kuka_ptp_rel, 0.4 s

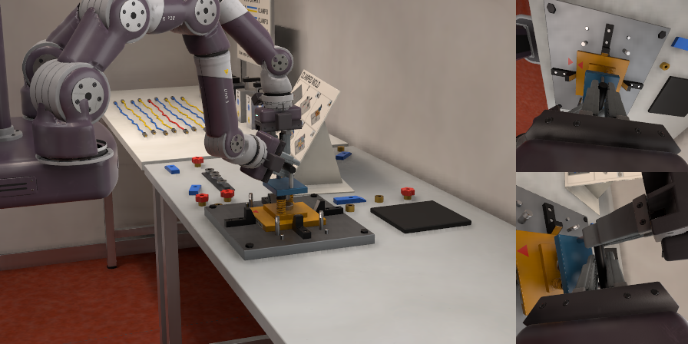R joints -25 39 39 93 -5 -56 104, 547 56 143, 79 45 -42, 47 1 88, 20. L joints -10 46 11 79 3 43 -82, 538 98 148, 1 -3 -100, 100 -1 1, 16. Torso joints 804. Base. Camera -70 -1571 592, 31 92 -26, 95 -32 -1

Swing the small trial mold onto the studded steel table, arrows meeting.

R: PTP_REL {A1 0.01, A2 -0.95, A3 -0.05, A4 0.64, A5 -0.13, A6 0.13, A7 0.24}
R: GRIP(0.0)
L: PTP_REL {A1 0.02, A2 -0.69, A3 -0.26, A4 0.14, A5 -0.05, A6 0.62, A7 0.27}
L: GRIP(0.3)
